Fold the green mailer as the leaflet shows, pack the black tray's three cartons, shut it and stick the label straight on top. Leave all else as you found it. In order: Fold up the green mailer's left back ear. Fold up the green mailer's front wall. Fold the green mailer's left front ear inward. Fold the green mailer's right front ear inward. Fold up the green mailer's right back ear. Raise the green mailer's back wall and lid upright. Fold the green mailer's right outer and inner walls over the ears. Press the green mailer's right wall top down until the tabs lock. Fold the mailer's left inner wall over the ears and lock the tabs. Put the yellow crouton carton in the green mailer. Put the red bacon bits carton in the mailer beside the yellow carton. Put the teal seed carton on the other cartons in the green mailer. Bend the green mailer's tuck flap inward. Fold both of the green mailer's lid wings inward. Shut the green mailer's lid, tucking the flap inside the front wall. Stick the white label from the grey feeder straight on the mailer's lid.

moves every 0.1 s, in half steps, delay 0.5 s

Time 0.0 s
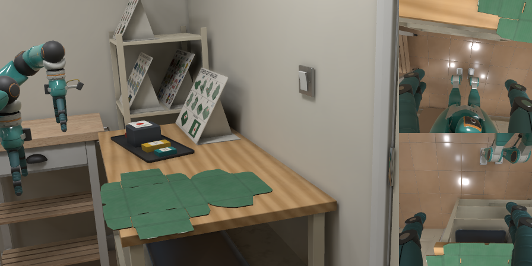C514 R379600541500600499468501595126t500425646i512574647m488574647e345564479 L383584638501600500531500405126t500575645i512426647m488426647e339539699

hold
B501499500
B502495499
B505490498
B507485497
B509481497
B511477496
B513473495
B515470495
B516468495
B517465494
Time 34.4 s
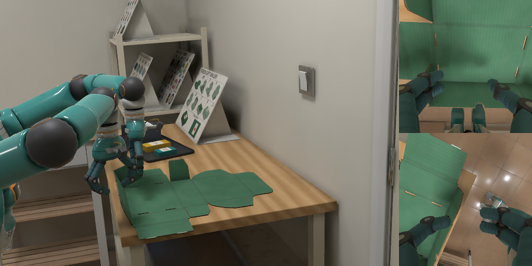C514 R437611539501600500420501439041t500470630i512528630m488528630e429556464 L450611591500600499522499402070t500545645i512457645m488457645e401558649

hold
hold
hold
L498498500
L498498500
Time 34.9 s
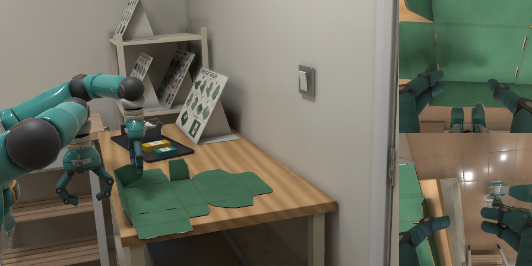C514 R423615533501600500403501476044t500469629i512530630m488530631e424554458 L450611591500600499522499402070t500545645i512457645m488457645e401558649

L498498500
hold
hold
L500542500
R500506500 L500582498
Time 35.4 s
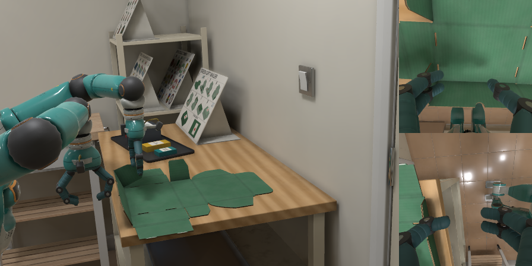C514 R423615533501600500403500477044t500469629i512530630m488530631e424554458 L450610591500600499522499402070t500545645i512457645m488457645e401558649

R500540500 L500588500
R500574500 L500568500
R498590500 L500552500
R500584500 L500538500
R510552502500498498500 L500526500
R525516506 L500528500500500500500
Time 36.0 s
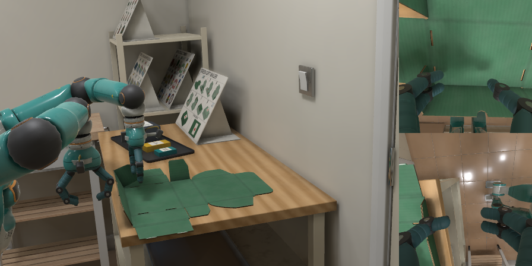C514 R423615533501600500403500477044t500469629i512530630m488530631e424554458 L449619591500600499522499402070t500545645i512457645m488457645e402562650

R548486508e499490504 L500530500
R566472508 Li500501501
R568472517
R559480527 Lt500501500i500502502m500501502
R549482541 Lm500502502
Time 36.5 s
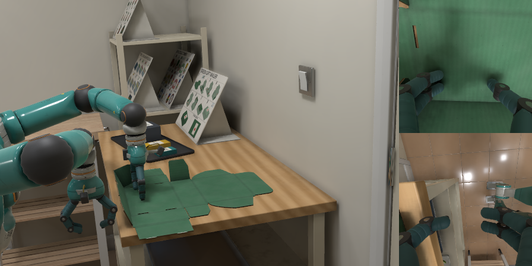C514 R423634533501600500403501476044t500469629i512530630m488530631e429563460 L449630591500600499522499402070t500544644i512456644m488457645e403568651

R540482553
R530484561500500500500 Li500503502
R521488565t500505501i500496501m500496500
R510492558t500513500i500488500m500488500
R500496548t500512500i500488500m500488500 Lm500502501
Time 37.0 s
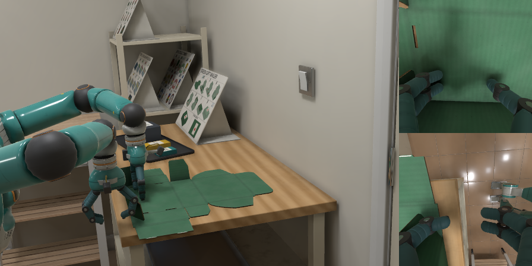C514 R438629537501600500403501476044t500469629i512530630m488530631e430562463 L450630591501600500522500402070t500543644i512456644m488456644e403568650

R495500536t500509500i500488500m500488500 L500530502i500503501
R490504531t500503500i500495500m500495500e503492528 Lm500503501
R489506526t500494499i500499499m500499499
R490508524t500497498i500499498m500499498 Lt500501501
R491508518t500499497m500498498 Lt500501501i500504502
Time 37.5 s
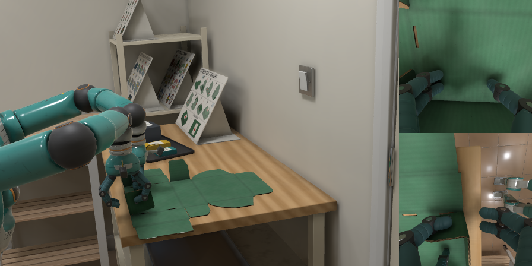C514 R445625552501600500403501476034t500475630i512526631m488526631e436561478 L450630591501600501522501402070t500544644i512456645m488456645e403567650

R493508513t500500499m500499499 Lm500503502
R496508509t500504499i500496499m500496499
R499508506 Li500504501
R501506504i500496500
Rt500503500i500497500m500497500
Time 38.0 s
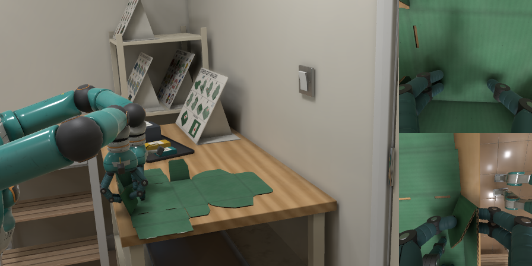C514 R442626560501600500403501476022t500478629i512517630m488517630e437560486 L449630591501600501522501402070t500544644i512456645m488457645e403568650

R503502503i500497500m500497500
Rt500503499i500497499m500496499
Ri500497499 Li500503500m500502500
R504502501t500505499i500495499m500495499
hold
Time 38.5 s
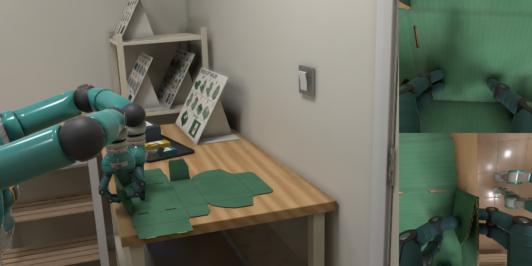C514 R440628562501600500403501476015t500481627i512513629m488513629e438561488 L449629591501600501522501402070t500544644i512457646m488457646e403567650

hold
Rt500505499i500496499m500496499
Rt500503499i500497499m500497499 Li500504501
R506498501500500502500t500501500i500499500m500499500
R510486502t500499500i500501500m500501500
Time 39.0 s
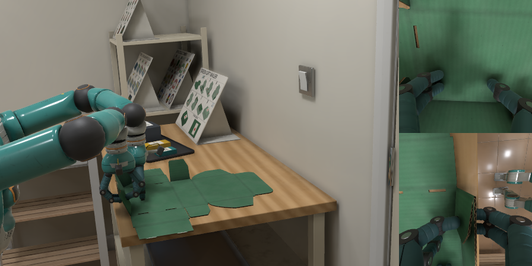C514 R440628563501600500403501476010t500484627i512510629m488510629e438561488 L449630591501600501522501402070t500544644i512457645m488457645e403568650

R510450502t500498500i500502500m500502500 Lm500503501
R508420502500496500500t500496500i500504499m500504499
R515428498500484500500t500495500i500504499m500504499 Lm500503502
R525456490500466500500t500488500i500514500m500514500
R550478473500448500500t500488500i500516501m500516501
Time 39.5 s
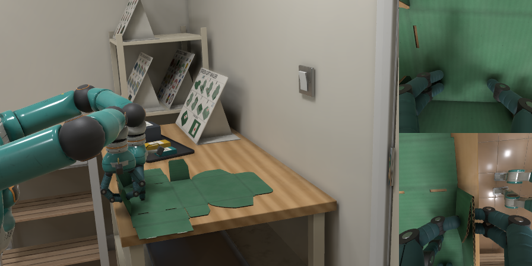C514 R440627563501600500403501476008t500484629i512510630m488510630e438561488 L449630591501600500522500402070t500544644i512457645m488457645e403568650

R573486456498434500500i500513501m500513501
R587494450498428500500t500496501e500514473
R592496453498426500500t500499501e500512482 Lm500502501
R587502466498426500500
R581510481500424498500i500501500
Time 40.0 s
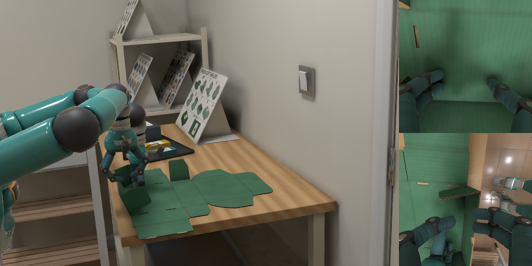C514 R445611561501600501409501459028t500475629i512520630m488520630e436556487 L449630591501600500522500402070t500544644i512457645m488457645e403568650

R578516495500424498500 Lt500500499
R576526500499426498500
R575532504499426498500 Li500504501
R570536507502430499500 Lt500500501
R564538508515452500500 Lt500499501
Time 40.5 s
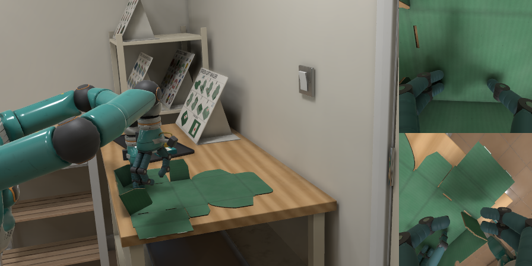C514 R467610550500600500455500411044t500469630i512529631m488529630e437560482 L449630591501600501522500402070t500544644i512457645m488457645e403567650

R556538508526478502500
R534524504520494503500
hold
hold
hold
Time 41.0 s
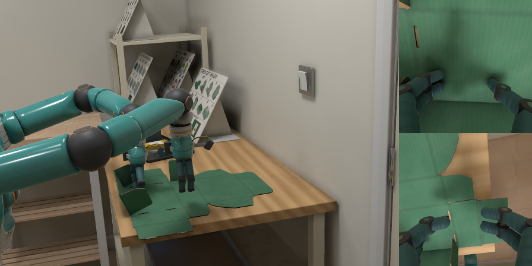C514 R486617551499600502519502402044t500469630i512530631m488529630e440567491 L449630591501600501522501403070t500545643i512457645m488457645e403567650

Lt500499501
hold
R506504501
Li500505501
hold
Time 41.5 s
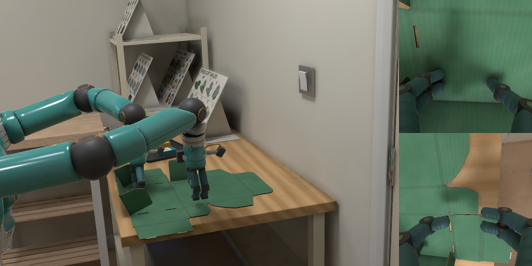C514 R491621552498599513524513404044t500469630i512530631m488529630e441572492 L449630591501600501522501403070t500544644i512457645m488457645e403567650

hold
R505540503
R509572506
R507566506
R505540503 Lt500499500
R502520500500498500500
R502508500
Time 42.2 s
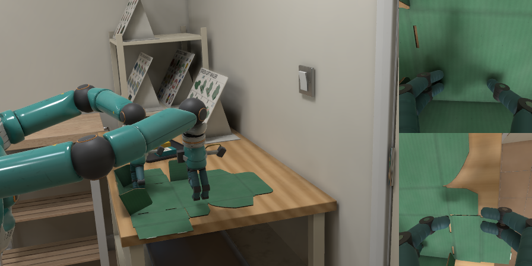C514 R492621552498599513524513404044t500469630i512530631m488529630e441573492 L449630591501600500522500402070t500544644i512457645m488457645e403567650

hold
Lt500498500
hold
hold
R502504500
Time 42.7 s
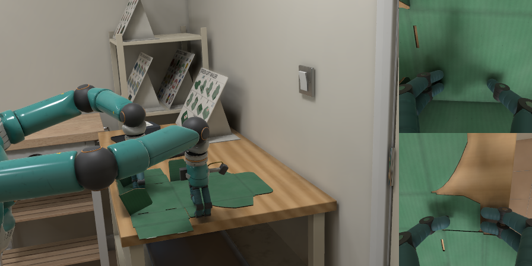C514 R492633553497599513524513404044t500469630i512530631m488529630e442579492 L449630591501600501522500402070t500544644i512457645m488457645e403567650

R502506500 Li500506500m500503501
R504506501
R503506503
R502504507
R500504506 Lm500503502
R500504506 Lt500498501i500506501
R500506506
R502506507
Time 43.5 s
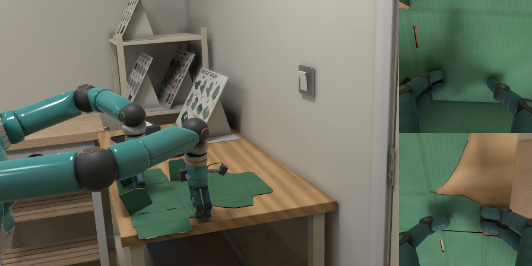C514 R492634553497599513525514404044t500469630i512530631m488529630e442579492 L449630591501600501522501402070t500544644i512457645m488457645e403567650

R502506507
Ri500498500 Lt500498500
Rm500498500
Ri500497500m500497500
hold
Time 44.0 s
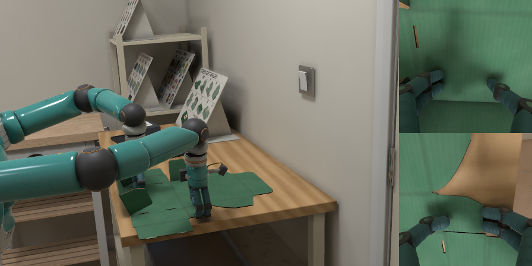C514 R492634554498599513524513404045t500469630i512531631m488531631e442579492 L450630591501600501522501402070t500544644i512457645m488457645e403567650

R500502506501500502500 Li500507500m500504501
R500498506503502503500
R500494508i500496500m500496500
R500490508
R500482510i500495499m500495499
R499476512m500494499
R498472518i500494498
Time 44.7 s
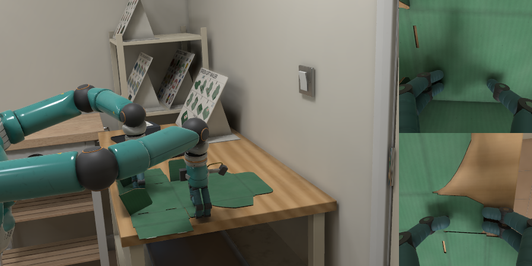C514 R492634554497599513524513404046t500469630i512532631m488532631e442579493 L450630591501600501522501403070t500544644i512456645m488457645e403567650

R496468524m500493498
R494466532i500493498
R492468539501498502500i500493498
R490474547i500493498m500493498
R489480553 Li500507500m500504501
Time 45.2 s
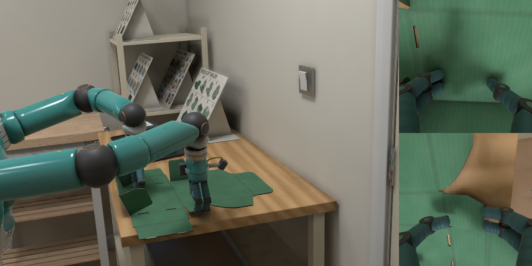C514 R492629555497599514523514404046t500469630i512532632m488532632e442577493 L450630591501600501522501403070t500544644i512457645m488457645e403567650

R487490559m500495500
R487500559i500498501 Li500507500
R488510557i500501502m500500502 Lm500504501
R488516557i500503503m500503503
R489526551i500505503m500504503
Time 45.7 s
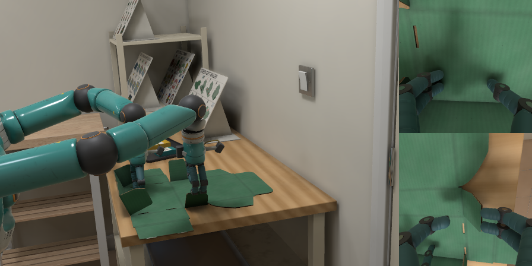C514 R490619562497599514523514404042t500469630i512528629m488528629e442573500 L450630591501600501522501403070t500544644i512457645m488457645e403567650

R493534544i500505503m500505503 Lt500497500
R496542534i500506502m500506502 Lm500503501
R498544526i500503500 Lt500496500
R500546518i500501499m500503500
R501536511t500507500i500495499m500496500
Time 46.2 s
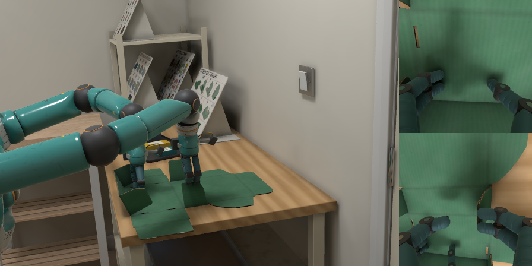C514 R486619577496599514524514404039t500469630i512525629m488525629e441572512 L449630591501600501522500403070t500545644i512457645m488457645e403567650

R503494495t500514500i500488500m500487500
R508454477i500488500 Lt500496501
R516442454t500498500i500500499m500499499
R520460437498500500500t500499498i500499498m500499498
R533502426484500496500t500503497i500497498m500497497 Li500506501
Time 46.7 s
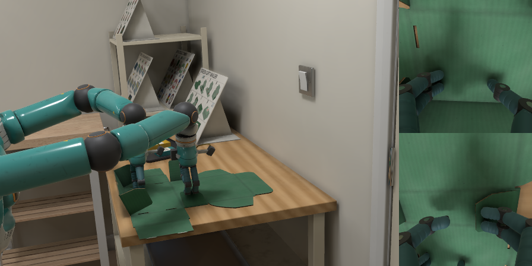C514 R485630585496599514524515404044t500469630i512530631m488530631e440577519 L449630591501600501522500403070t500544644i512457645m488457645e403567650

R543536426472500495500
R532534456480500497500t500501501i500498501m500498501
R512516484t500502502i500497502m500497502 Lt500497500
R505504497498500500500i500497502
R504502501t500503501i500496501m500496501
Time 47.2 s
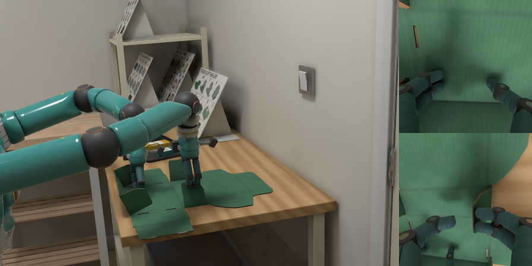C514 R488620573497599512524513404026t500478629i512521630m488521630e441573512 L450630591501600500522500403070t500544644i512457645m488457645e403567650

Rt500504500i500495500m500495500
Rt500504500i500494500m500495500
Rt500504500i500494500m500495500 Lm500505502
Rt500503500i500494500m500495500 Lt500497500
Rt500504500i500494500m500495500
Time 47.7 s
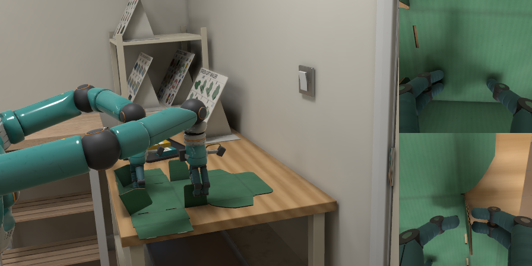C514 R493625565500600501524501403016t500483629i512516631m488516631e441574512 L450630591501600500522500403070t500544644i512457645m488456645e403567650

Rt500504500m500495500 Lm500505501
Rt500502500i500499499m500496500
Rt500502498i500497497m500498498
Rt500504496i500495496m500496496
Rt500507495i500493496m500495496
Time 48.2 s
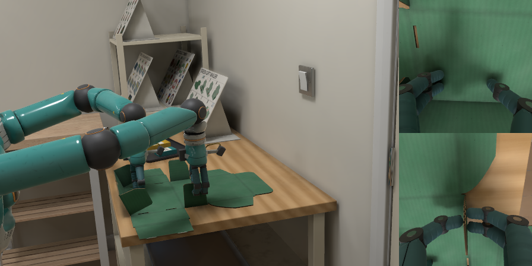C514 R493625565500600501524501403004t500488630i512509631m488510631e441574512 L450630591501600501522500403070t500544644i512457645m488457645e403567650

hold
Rm500494497
Ri500493497 Li500505501
hold
R502500500
R498496500501500494500
